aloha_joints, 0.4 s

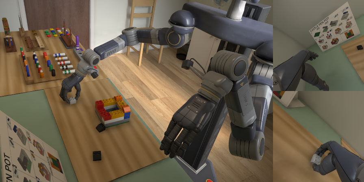R joints 75 72 -96 78 61 -45 20, 544 -445 29, 0 0 -100, 99 -14 0, 30, tips 15 23 125, 24 68 126, 6 68 126, -10 40 66, -22 39 60. L joints 20 66 -28 96 27 -116 22, 547 186 288, 0 0 -100, -100 0 0, 96, tips 15 12 123, 21 -106 124, 4 -106 125, -13 -107 122, -28 -104 102. Torso joints 515. Base. Camera 962 393 718, -61 -57 -55, -74 66 12
[0.351, 1.146, -0.482, 1.679, 0.474, -2.016, 0.388, 1.00, 0.015, 0.012, 0.123, 0.021, -0.106, 0.124, 0.004, -0.106, 0.125, -0.013, -0.107, 0.122, -0.028, -0.104, 0.102, 1.312, 1.248, -1.683, 1.368, 1.063, -0.782, 0.343, 0.31, 0.015, 0.023, 0.125, 0.024, 0.068, 0.126, 0.006, 0.068, 0.126, -0.010, 0.040, 0.066, -0.022, 0.039, 0.060, 0.515, 0.000, 0.000, 0.000]

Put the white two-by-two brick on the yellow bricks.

[0.351, 1.147, -0.482, 1.679, 0.475, -2.017, 0.388, 1.00, 0.015, 0.012, 0.123, 0.021, -0.106, 0.124, 0.004, -0.106, 0.125, -0.013, -0.107, 0.122, -0.028, -0.104, 0.102, 1.369, 1.349, -1.654, 1.606, 1.035, -0.917, 0.526, 0.12, 0.018, 0.056, 0.113, 0.022, 0.051, 0.121, 0.005, 0.053, 0.119, -0.010, 0.040, 0.061, -0.020, 0.039, 0.055, 0.515, 0.000, 0.000, 0.000]
